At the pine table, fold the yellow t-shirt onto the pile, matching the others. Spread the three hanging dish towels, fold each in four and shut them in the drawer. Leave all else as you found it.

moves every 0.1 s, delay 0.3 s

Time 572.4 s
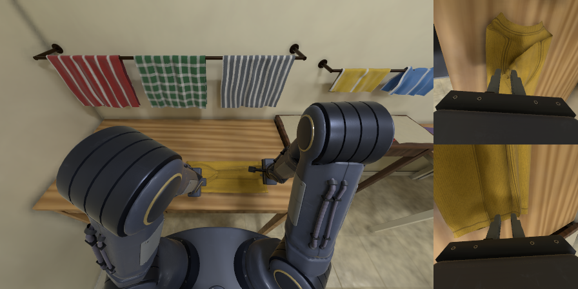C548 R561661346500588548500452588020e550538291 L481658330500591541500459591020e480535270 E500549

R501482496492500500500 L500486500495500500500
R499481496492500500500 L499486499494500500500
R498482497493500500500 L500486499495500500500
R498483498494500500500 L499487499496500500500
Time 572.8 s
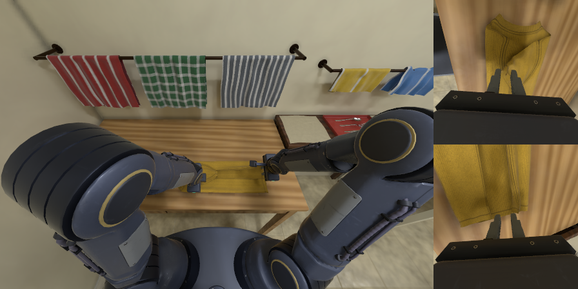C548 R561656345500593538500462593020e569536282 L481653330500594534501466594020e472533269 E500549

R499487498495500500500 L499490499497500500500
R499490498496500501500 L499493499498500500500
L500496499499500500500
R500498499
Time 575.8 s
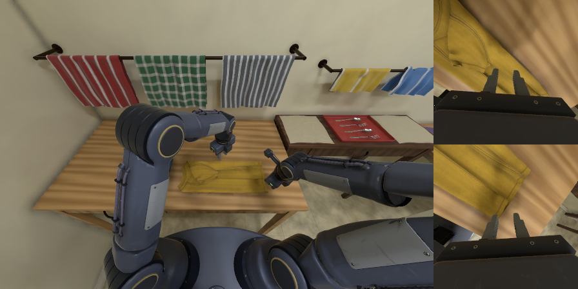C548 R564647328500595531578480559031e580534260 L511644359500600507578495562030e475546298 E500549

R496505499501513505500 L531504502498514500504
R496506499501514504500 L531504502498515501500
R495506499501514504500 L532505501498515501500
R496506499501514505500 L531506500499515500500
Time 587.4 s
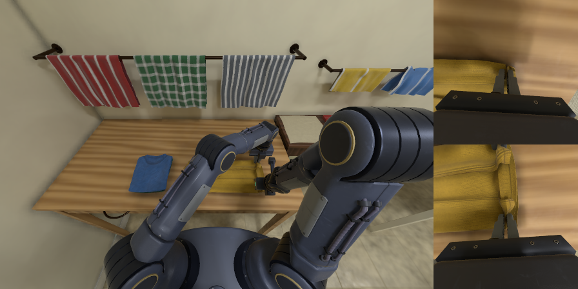C548 R557663327501594534600499500006e554534281 L557664363501600500600499499006e503579312 E500549

R486480499500500498500 L487480499500500498500
R486480499500500497500 L485480499500500497500
R484480499500500497500 L484480500500500497500
R483482499500500497500 L483481499500500497500
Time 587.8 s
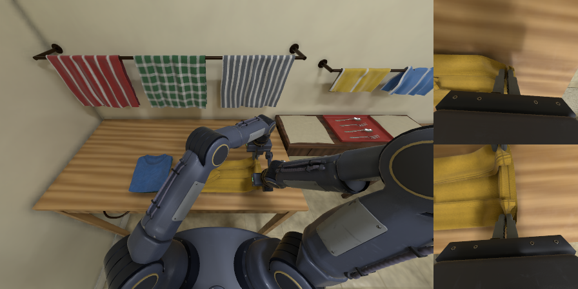C548 R553654328504594534600496500004e568532270 L553655363504600500600496500006e497571311 E500549

R482483500500500497500 L482482499500500497500
R482484499500500497500 L482483499499500497500
R481485499500500497500 L481484499500500497500
R481486499 L481486499500500498500
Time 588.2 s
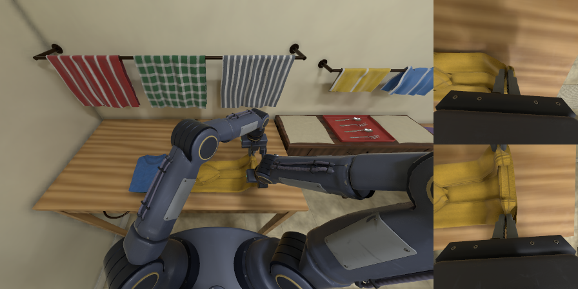C548 R547646328508594534600492499004e571532265 L546646363508600500600492500006e490564310 E500549

R480487499500500498500 L481486499500500498500
R480486500500500497500 L480486500500500497500
R478487500500500497500 L478486499500500497500
R478487499500500497500 L477487499500500497500
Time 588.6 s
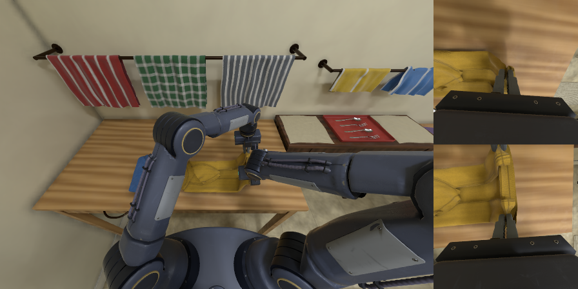C548 R539640328511593534599488499004e570531264 L539640363512599500599488500006e482557308 E500549

R478488499501500497500 L478488499500500498500
R477489499501499497500 L478489499500500498500
R477491499500499498500 L478490499500500497500
R477492500500500498500 L477492499500500497500
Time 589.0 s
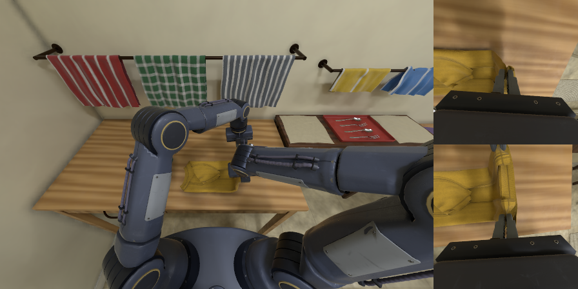C548 R531634328515593534599484499004e566531265 L530635363516599500599484500006e474552306 E500549

R477494500500500497500 L477494499500500498500
R478496499500500497500 L477496499500500498500
R477498499500500497500 L477498499500500497500
R477500499500500497500 L477500499500500497500
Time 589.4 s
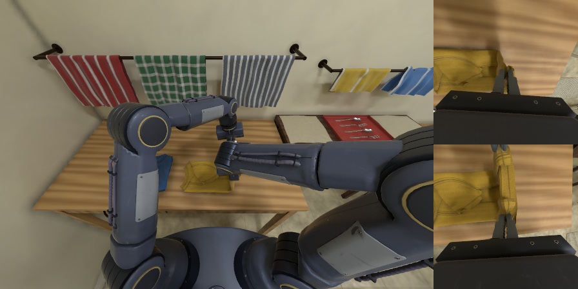C548 R521631328518592534598481500004e560530267 L521631363520598500598480500006e465548304 E500549

R477502499500500497500 L476501499500500497500
R476504499500500498500 L476503499500500497500
R475505499500500497500 L476504499500500497500
R476505500500500497500 L476505499500500498500
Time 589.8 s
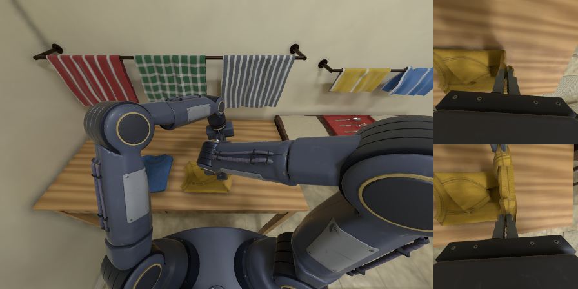C548 R512630328523591534597476500004e551531269 L512631363524597500597476500006e458545302 E500549

R476506500500500497500 L476506499500500498500
R477507499500500498500 L477507499500500497500
R477508499500500497500 L477508499500500497500
R478508499501500497500 L478508499500500497500
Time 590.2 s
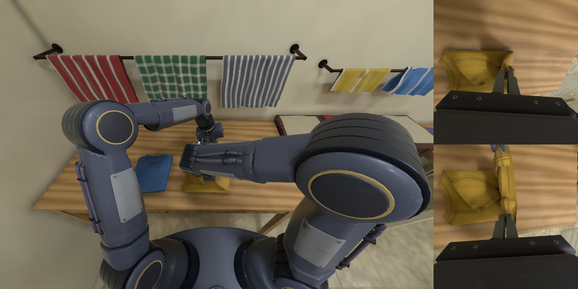C548 R502632328526590534596472499004e540533272 L502633362527596500596473500006e450544301 E500549

R479509499501499497500 L479508500500500497500
R480509499500499498500 L479508499
R481509499500500498500 L481509499500500498500
R483510499500500498500 L482510499500500498500
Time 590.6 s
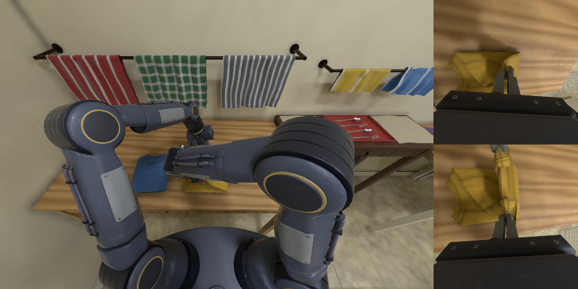C548 R494635328530589534595469499004e530536275 L494636362531595500595469500006e444544300 E500549

R483511499500500497500 L483512499500500498500
R484512500 L484512499500500498500
R484515500500500498500 L484514499500500498500
R485516499500500498500 L485516499500500498500
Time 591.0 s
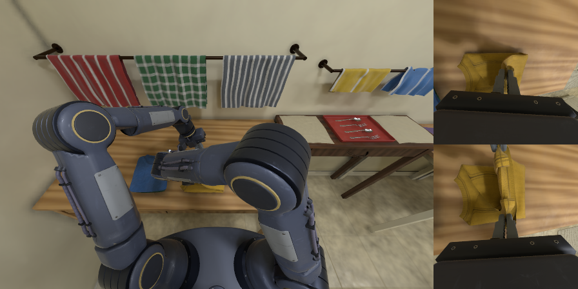C548 R485640328533588534594465500004e520540277 L485641362535594500594465500006e439545300 E500549

R486518499500500498500 L486518499500500498500
R486519499500500498500 L486519499500500498500
R487520499500500498500 L487519499500500498500
R487520499500500498500 L488520499500500498500
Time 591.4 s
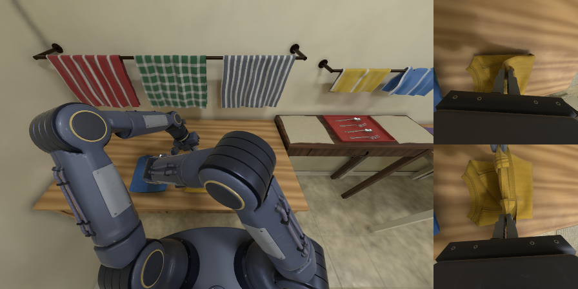C548 R478646328536587534592462500004e512545279 L478647362538593500593462500006e434547302 E500549

R490519499 L490519499500500498500
R491517499501499499500 L491517499
R494513499501499499500 L493513499500500499500
R496509499500500499500 L496509499
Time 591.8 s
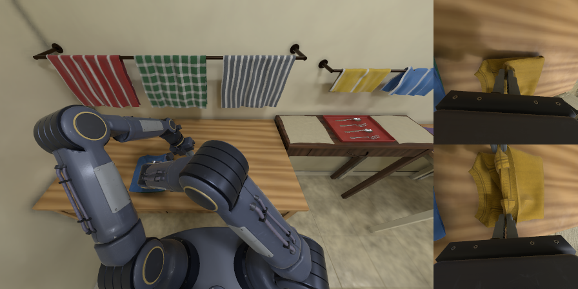C548 R473655328539586534591459499004e503552280 L472655362541591499591459500006e430551305 E500549

hold
R501501499 L501500500501500500500
L501499499
hold
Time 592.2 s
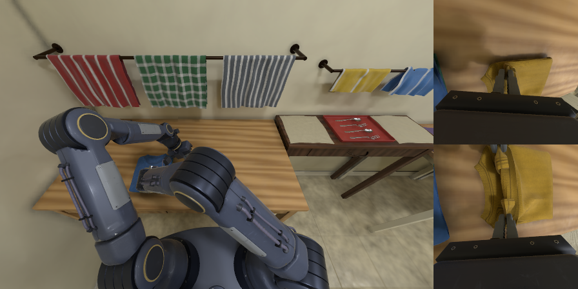C548 R470660328540585534591458500004e498557281 L470661362542591499591458500006e428554307 E500549

hold
hold
R502499500
L502499500
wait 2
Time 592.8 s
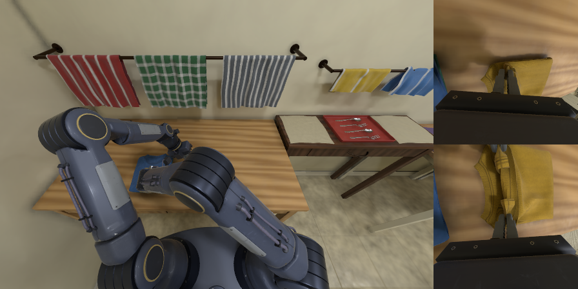C548 R470660328540585534591458500004e498557281 L470661362542591500591458499006e428555307 E500549

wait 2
R501499499500500500510
R501500499500500500503 L501500499
R501500499500500500507 L501501499500500500505
R501501499
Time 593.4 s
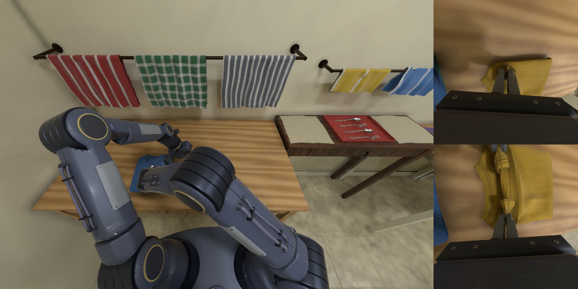C548 R470660328540585534591458500004e498557281 L470661363542591500591458499006e428555307 E500549

R501501499500500500504 L500500499500500500512
L500500499
R498500499500500501500 L498501499500500501500
R493500499500500502500 L493501499500500502500
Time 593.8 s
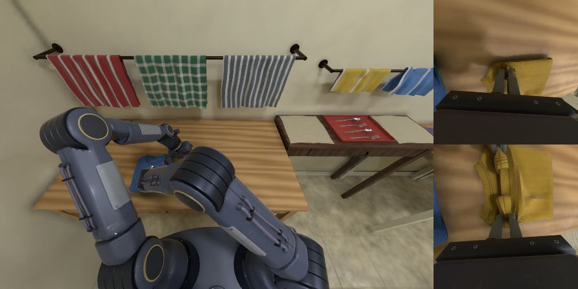C548 R470661328540585534591458500010e498557281 L470661363542591500591458499006e428555308 E500549

R488500499501500503500 L488500499500500503500
R485500499501500503500 L484499500500500503500
R483499499500500504500 L483498500500500504500
R482497500500500506500 L483497500500500506500
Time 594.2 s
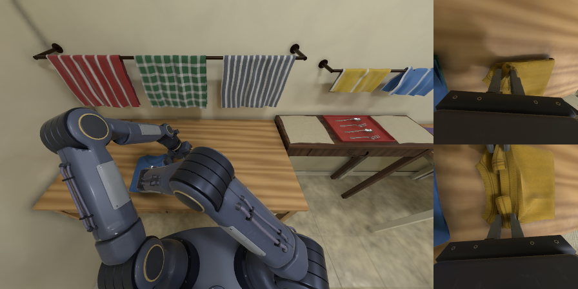C548 R469661328539586534591459500018e498558281 L469662362541591500591459499018e428555308 E500549

R485495500500500506500 L486495499500500506500
R490493499500500506500 L489493499500500506500
R494492499500500506503 L494492499500500506503
R498491499500500506500 L498491499501500506500
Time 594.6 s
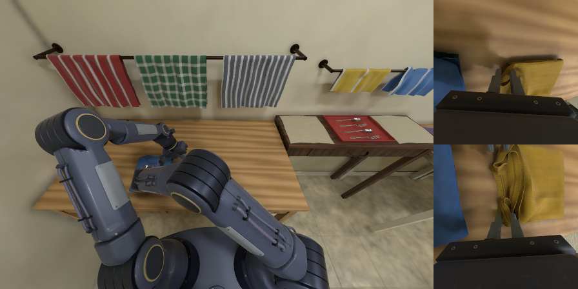C548 R463661328535587534593463500018e496559281 L462662363537593500593463499018e428554306 E500549

R501491499500500505505 L501490499501500505505
R502489499500500505500 L502489499500500505500
R503487499500500505505 L503487499500500505508
R504486499500500505500 L504486499500500505500
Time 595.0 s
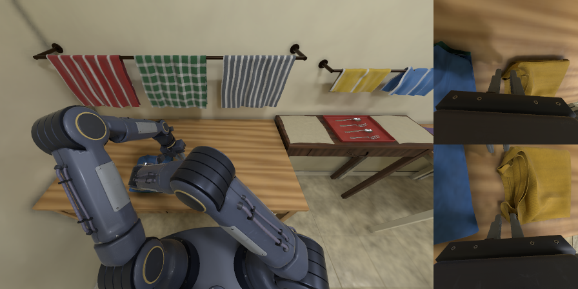C548 R459658328526590534596472499018e499557281 L458659363528596500596472499018e430551304 E500549

R505485499500500504500 L504485499500500504510
R506483499500500504500 L506483499500500504500
R507483499500500504504 L508483499500500505500
R508484499501500504500 L509484499500500504500
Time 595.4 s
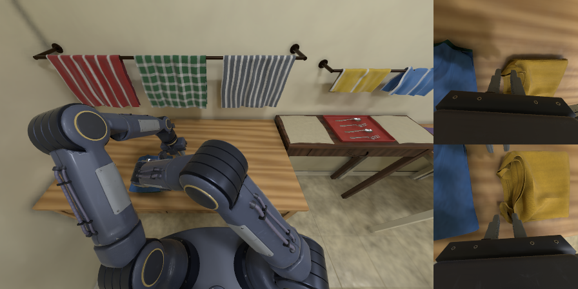C548 R459653328520592534598479499025e504552281 L459654363521598500598479499025e433548302 E500549

R508486499501500503500 L508486499500500503500
R507489499500500502500 L506489499500500502500
R505493499 L505493499500500502503
R503497500500500501500
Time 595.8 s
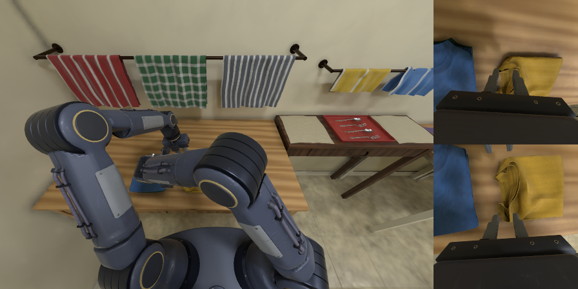C548 R462647328515593534599484499029e510547280 L461647363516599500599484499028e437545299 E500549

hold
hold
R501499499
hold
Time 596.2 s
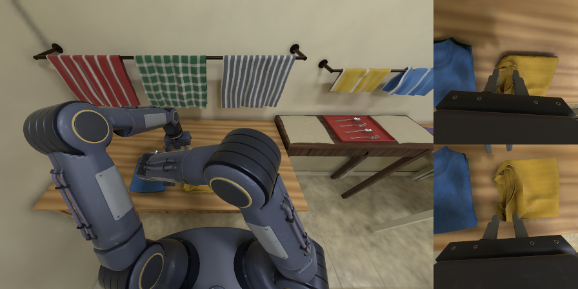C548 R463644328513593534599486500029e514544279 L463644363513599500599487500028e438544298 E500549

hold
R506500499500500501500 L502499498500497499500
R512500500500500502503 L502499496499495499504
R518500500500500503500 L503499494498492499500
R522501500500500503500 L505499493498489498503
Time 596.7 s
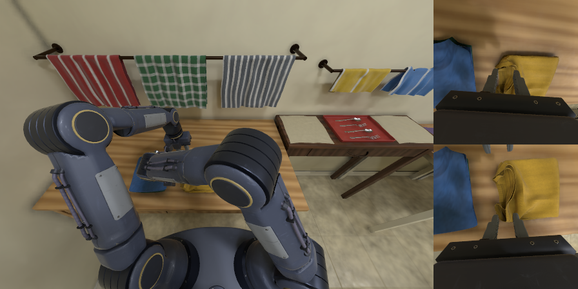C548 R464644328512593534599487500029e514544279 L463644363513599500599487500031e438544298 E500549

R525502500501500504500 L506499492498487497500
R527502501501500504504 L505499491497486497503
R527502501501500504500 L505499491497486497500
R526503501500500504500 L506499492497486497504
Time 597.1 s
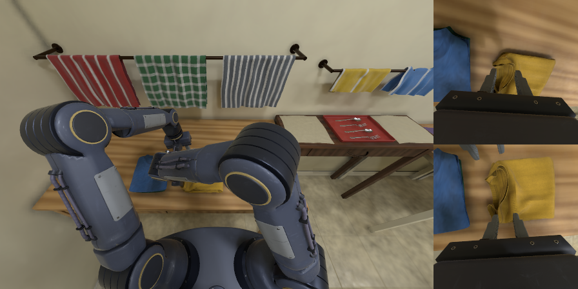C548 R471645328509594534600491500032e519541279 L464644360516599499598484513038e439544298 E500549

R524504500500500504500 L506499492497486497500
R522503500500500504500 L506499492497487497503
R520503500501500504500 L505499492498487497500
R519503501501500504503 L506499492498486497503
